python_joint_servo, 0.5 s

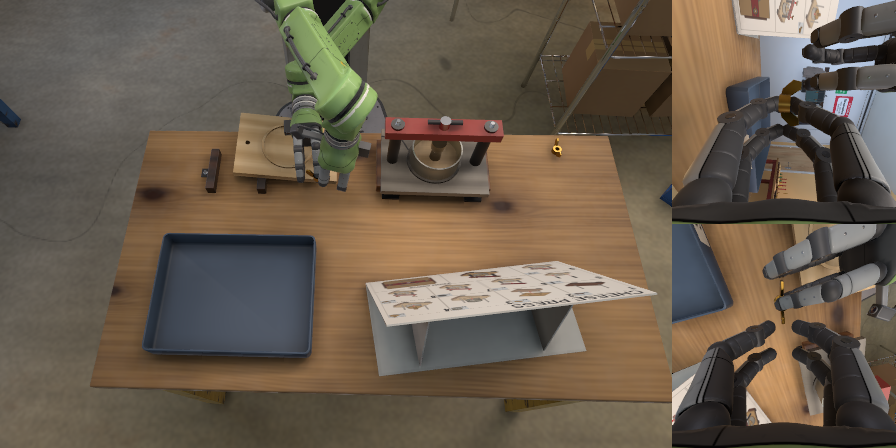R joints -9 24 50 25 129 135 -15, 591 -126 984, -13 -4 -99, -88 46 9, 17, tips 18 -17 147, 18 17 147, -18 17 147, -18 -17 147. L joints -55 11 8 55 66 54 94, 563 -180 948, 98 -17 -6, 6 -1 100, 3, tips 18 10 146, 18 -9 147, -18 -7 146, -18 5 146. Torso joints 804. Base. Camera 1070 -230 1790, -41 8 -91, 23 97 -2
right.servo_j([-0.150, 0.413, 0.878, 0.432, 2.248, 2.348, -0.254])
right.gripper.move(0.017)
right.move_thumb(0.018, -0.017, 0.147)
right.move_index(0.018, 0.017, 0.147)
right.move_middle(-0.018, 0.017, 0.147)
right.move_ring(-0.018, -0.017, 0.147)
left.servo_j([-0.962, 0.194, 0.146, 0.968, 1.147, 0.941, 1.633])
left.gripper.move(0.003)
left.move_thumb(0.018, 0.010, 0.146)
left.move_index(0.018, -0.009, 0.147)
left.move_middle(-0.018, -0.007, 0.146)
left.move_ring(-0.018, 0.005, 0.146)
torso.move(0.804)
base.move(0.000, 0.000, 0.000)

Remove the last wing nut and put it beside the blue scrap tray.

right.servo_j([-0.149, 0.403, 0.826, 0.464, 2.283, 2.296, -0.219])
right.move_index(0.018, 0.016, 0.147)
right.move_middle(-0.018, 0.018, 0.147)
left.servo_j([-0.962, 0.193, 0.147, 0.970, 1.148, 0.940, 1.629])
left.gripper.move(0.000)
left.move_thumb(0.018, 0.003, 0.143)
left.move_index(0.018, 0.002, 0.143)
left.move_middle(-0.018, 0.002, 0.141)
left.move_ring(-0.018, -0.004, 0.142)
